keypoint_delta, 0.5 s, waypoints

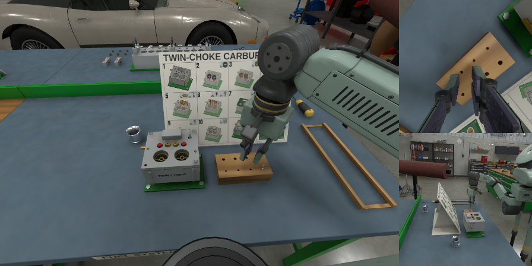R 133 344 272, -1 100 -1, -77 0 64, 18. Base. Head 13 45. Camera 1315, 0 70 71, 100 0 0

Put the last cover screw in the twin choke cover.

R545527507509499512498499493 B500500500
